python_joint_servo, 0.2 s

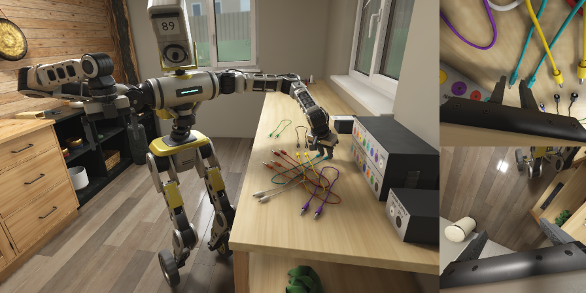R joints -5 108 26 121 -64 97 -142, 314 -344 260, 0 0 -100, 0 100 0, 110. L joints 82 62 -101 89 64 -89 128, 448 458 25, -5 47 -88, -100 -9 0, 28. Torso joints 352. Base. Camera 1064 -433 507, -80 47 -38, 53 85 -6
right.servo_j([-0.094, 1.884, 0.453, 2.109, -1.119, 1.697, -2.486])
right.gripper.move(0.110)
left.servo_j([1.433, 1.074, -1.765, 1.554, 1.109, -1.546, 2.226])
left.gripper.move(0.028)
torso.move(0.352)
base.move(0.000, 0.000, 0.000)

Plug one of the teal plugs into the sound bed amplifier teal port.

left.servo_j([1.419, 1.068, -1.766, 1.547, 1.102, -1.530, 2.232])
